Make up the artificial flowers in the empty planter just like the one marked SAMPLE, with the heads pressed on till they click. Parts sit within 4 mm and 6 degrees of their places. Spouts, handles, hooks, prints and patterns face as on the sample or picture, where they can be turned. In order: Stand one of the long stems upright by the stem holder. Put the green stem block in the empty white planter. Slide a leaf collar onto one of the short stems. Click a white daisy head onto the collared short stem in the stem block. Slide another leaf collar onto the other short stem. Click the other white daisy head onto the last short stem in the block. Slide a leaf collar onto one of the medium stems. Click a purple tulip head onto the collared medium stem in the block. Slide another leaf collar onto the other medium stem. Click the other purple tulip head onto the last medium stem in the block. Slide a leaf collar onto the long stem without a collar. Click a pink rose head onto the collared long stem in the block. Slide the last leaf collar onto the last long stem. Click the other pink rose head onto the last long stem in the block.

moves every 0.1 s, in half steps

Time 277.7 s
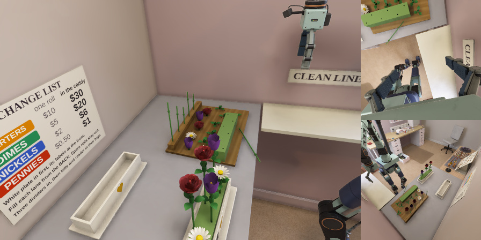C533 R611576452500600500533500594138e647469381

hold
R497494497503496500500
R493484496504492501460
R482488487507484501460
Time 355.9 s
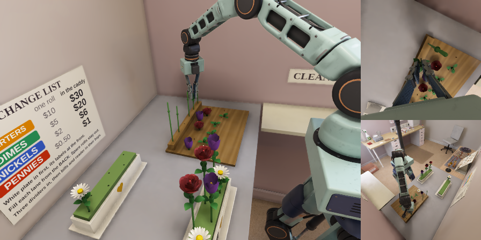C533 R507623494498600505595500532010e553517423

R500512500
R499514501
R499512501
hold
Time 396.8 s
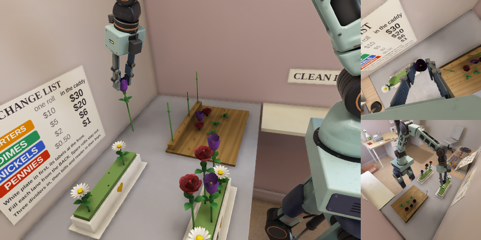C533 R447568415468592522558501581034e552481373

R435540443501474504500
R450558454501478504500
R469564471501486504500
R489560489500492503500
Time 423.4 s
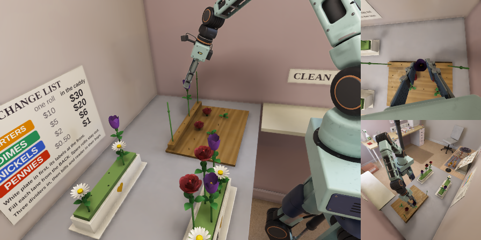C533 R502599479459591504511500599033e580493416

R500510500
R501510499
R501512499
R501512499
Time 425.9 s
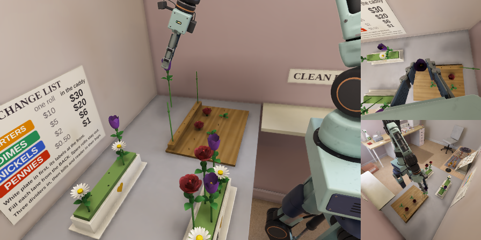C533 R483564448459591508518500598033e577476389

R443474408500504500500
R443480408499504501500
R443484405499504501500
R443486405500506500500
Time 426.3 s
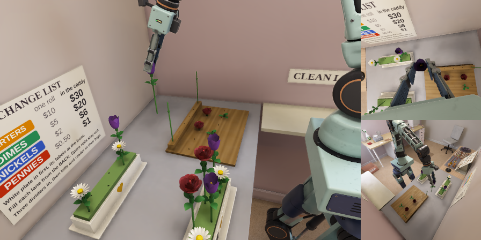C533 R470559428459591509521500598033e573474381

R444490406500506500500
R441496406499504501500
R443500408499504501500
R442504403499506501500
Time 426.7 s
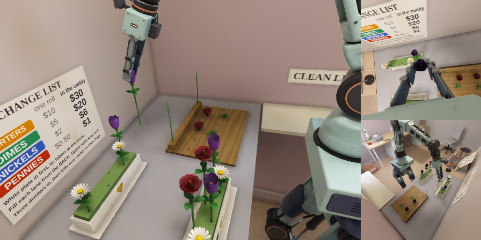C533 R457558408460591511526500597033e567474376

R442510403500506500500e459514487
R444518406500504500500
R446522410499504501500
R446532410499504501500
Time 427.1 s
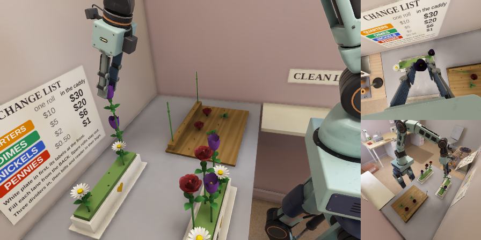C533 R444561387461591512529500596033e558478372

R447544412499504501500
R454560425499504501500
R464570440
R478574463501502501500
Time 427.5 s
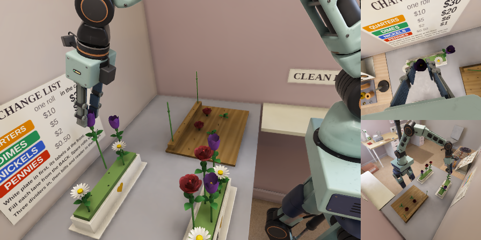C533 R434573371461591513532500595033e545484367

R489568483
R499552496
R500532500
R500514500
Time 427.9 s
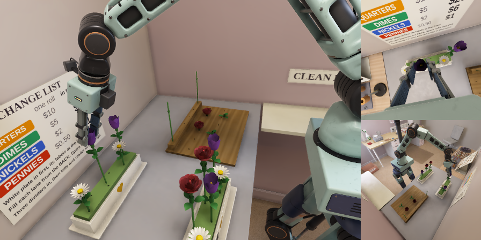C533 R433585369461591514533500595033e541487365

hold
R501500501
hold
hold
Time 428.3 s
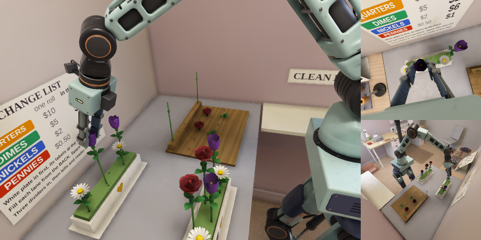C533 R433586369461591514533500595033e541487366

hold
hold
R499502499500502497500
R496506501
R496508501501500496500
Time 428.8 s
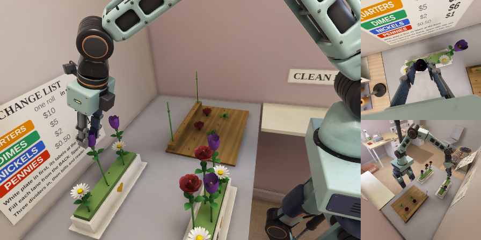C533 R432586369462591514533499594033e540488365

R497508503
R497508500
R499510501
R500510500
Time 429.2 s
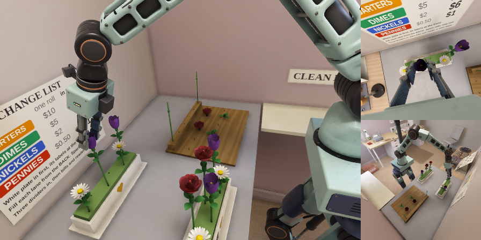C533 R432588369463592515533498594033e538489365

R500510500
R501510501
R501510501
R501510501
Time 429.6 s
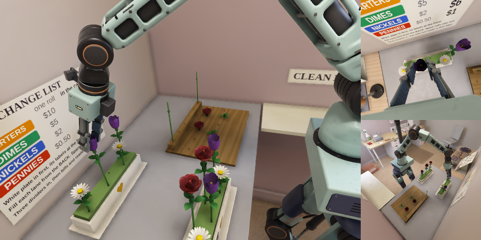C533 R432590369463592515533498594033e538490365

R501510499
R501510499
R501510501
R501510501
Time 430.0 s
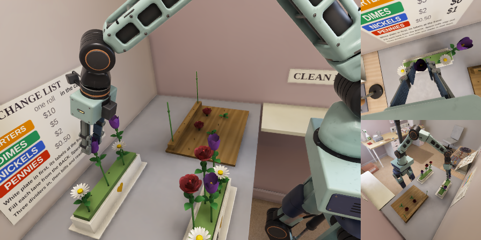C533 R432593369463592515533498594033e537490365

R501510501
R501510501
R500510500
R500510500
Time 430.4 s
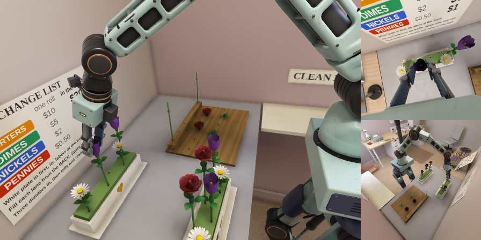C533 R432595370463592515533498594033e537491365

R500510500
R500508500
R500508500
R501510501
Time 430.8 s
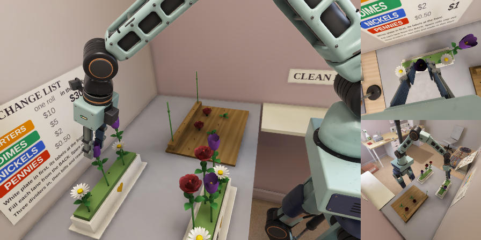C533 R433597370463592515533498594033e536492365

R503510500
R503508500
hold
hold
R501502501500500500500
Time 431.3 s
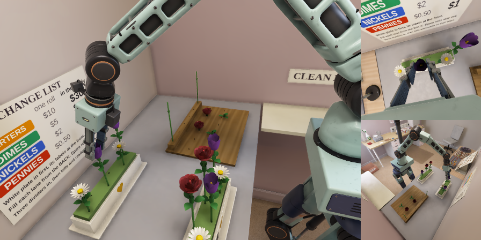C533 R433598370463592515533498594033e536492365

R503500503499500501512
hold
R500500500499500501500
hold
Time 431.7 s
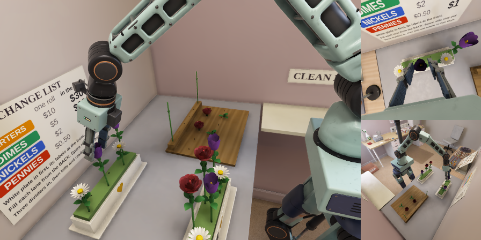C533 R433598370462591514533499594046e537491366

hold
hold
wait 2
R500482500
R500464500
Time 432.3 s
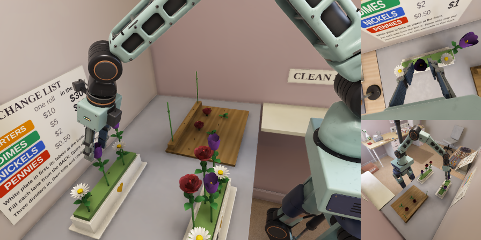C533 R433597370462591514533500594046e537491366

R503448503
R511444509500498497473
R535450530500496494500
R560462553500494494500
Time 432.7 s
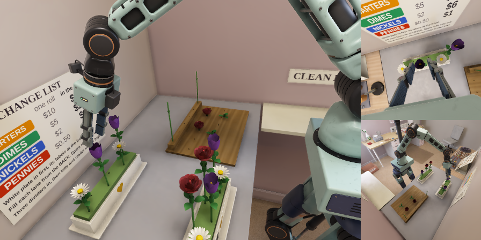C533 R437585373463592513532499595037e543486367

R576482569500492492500
R580500570502490490500e552474539
R581514571500490489500
R580520573500490489500
